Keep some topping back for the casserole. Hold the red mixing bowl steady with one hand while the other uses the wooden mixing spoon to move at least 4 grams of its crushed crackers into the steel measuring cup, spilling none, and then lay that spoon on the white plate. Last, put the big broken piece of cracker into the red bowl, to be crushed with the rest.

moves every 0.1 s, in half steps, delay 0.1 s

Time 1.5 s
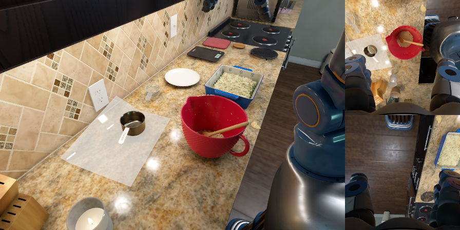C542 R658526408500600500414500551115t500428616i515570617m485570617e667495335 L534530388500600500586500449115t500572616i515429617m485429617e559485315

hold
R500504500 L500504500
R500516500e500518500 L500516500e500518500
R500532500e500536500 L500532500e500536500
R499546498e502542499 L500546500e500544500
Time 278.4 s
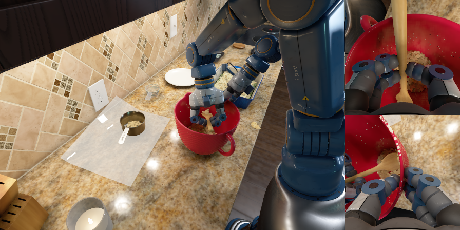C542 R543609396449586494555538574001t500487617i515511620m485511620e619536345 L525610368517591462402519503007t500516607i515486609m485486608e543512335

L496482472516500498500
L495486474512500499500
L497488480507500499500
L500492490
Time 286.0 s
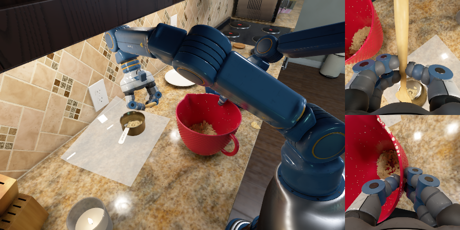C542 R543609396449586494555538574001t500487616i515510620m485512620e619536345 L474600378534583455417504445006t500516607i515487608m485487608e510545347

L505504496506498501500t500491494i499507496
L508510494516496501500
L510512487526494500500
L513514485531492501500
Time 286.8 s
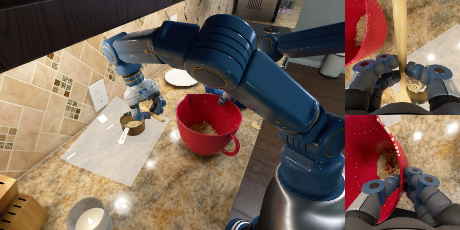C542 R543609396449586494555538574001t500487616i515510620m485512620e619536345 L478605373535593488422522442006t500515607i515487609m485487608e514536331

L525504483535492503500e538470438
L535492480535492506500e548464432
L551478478533494510500e566456428
L567466478529496511500e580456427
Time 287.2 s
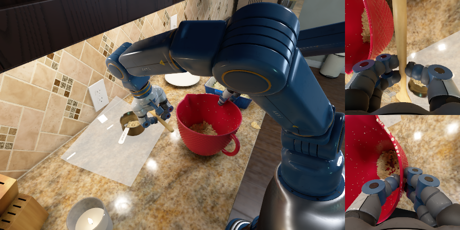C542 R543609396449586494555538574001t500487616i515510620m485512620e619536345 L485605369531594515424534445006t500515607i515487609m485487608e523529317

L584466480518494506500
L593470483504492502500
L599476487496490498500
L601480490491488495500
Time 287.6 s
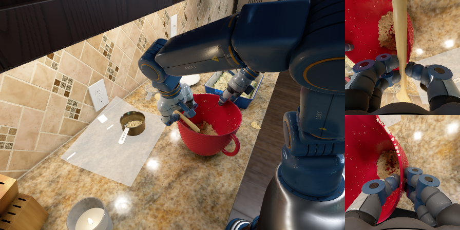C542 R543609396449586494555538574001t500487616i515510620m485512620e619536345 L504599365525593526425536445006t500515607i515487609m485487608e541519304

L601480490488488494500
L598482489487490493500
L591486490481492489500
L578492493476494486500
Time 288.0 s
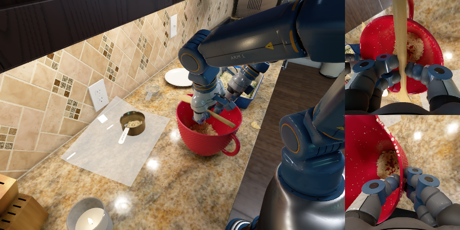C542 R543609396449586494555538574001t500487616i515510620m485512620e619536345 L526595363527594519431533436006t500515607i515487609m485487608e557514299

L550498496472496481500
L524506499470498478500
L508510501470500478500
L506512501470502478500
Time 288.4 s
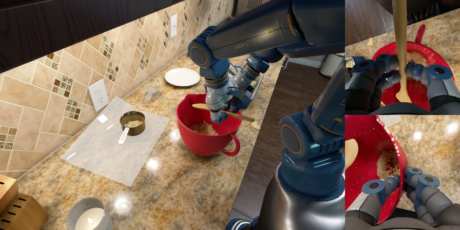C542 R543609396449586494555538574001t500487616i515510620m485512620e619536345 L535595363540592500437527427006t500515607i515487609m485487608e558511306

L503514500470502478500
L503520500473500478500
L502530503474498477500
L502538503473498475500
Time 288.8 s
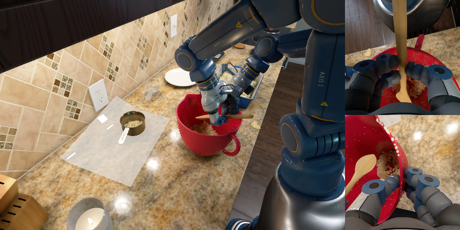C542 R543609396449586494555538574001t500487616i515510620m485512620e619536345 L536600363555582481441522422006t500515607i515487609m485487608e551509326

L501542504476498476500
L499542506481496479500
L498542504490496487500i499508494m500506496
L497538502497496492500
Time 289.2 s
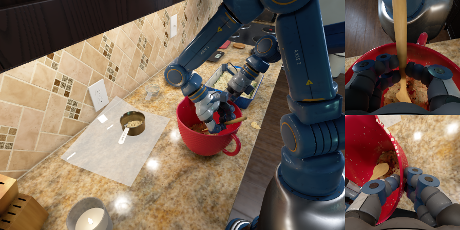C542 R543609396449586494555538574001t500487616i515510620m485512620e619536345 L536609364568567470446518418006t500515607i515487609m485487608e549514361

L496530501502494496500
L497524502506494501500
L498516504507496502500
L498508504507496502500
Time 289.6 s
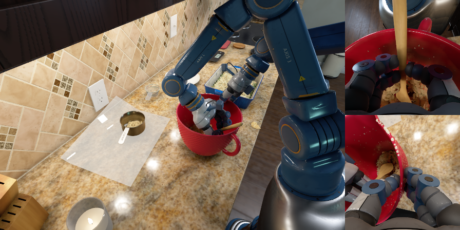C542 R543609396449586494555538574001t500487616i515510620m485512620e619536345 L536615365571566474450521416006t500515607i515487609m485487608e547520373

L498504501
hold
hold
hold
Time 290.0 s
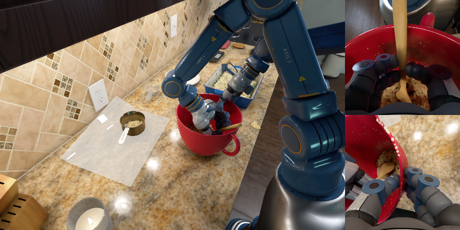C542 R543609396449586494555538574001t500487616i515510620m485512620e619536345 L535616365570567477451523416006t500515607i515487609m485486609e547521373

hold
hold
hold
hold
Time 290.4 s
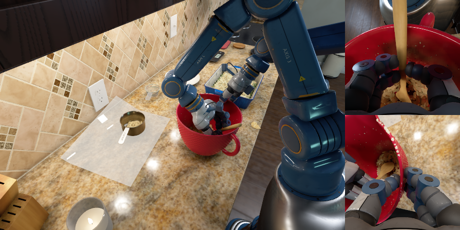C542 R543609396449586494555538574001t500487616i515510620m485512620e619536345 L535616365570567477451523416006t500515607i515487609m485486609e547521373

hold
hold
hold
hold
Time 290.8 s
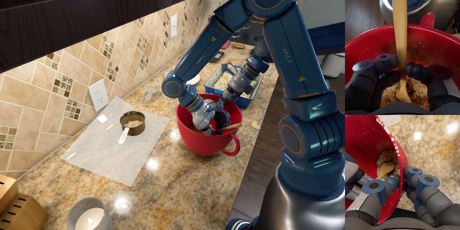C542 R543609396449586494555538574001t500487616i515510620m485512620e619536345 L535616365570567477451523416006t500515607i515487609m485486609e547521373

hold
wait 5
Rt500505497i500496498m500496499
hold
hold
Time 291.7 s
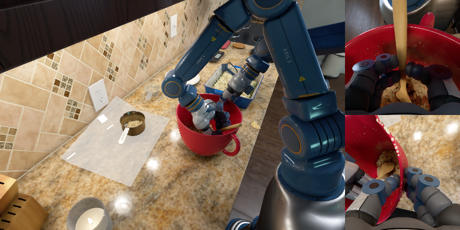C542 R543609396449586494555538574001t500487616i515510620m485512621e619536345 L535616365570567477451523416006t500515607i515487609m485486609e547521373

hold
hold
hold
hold
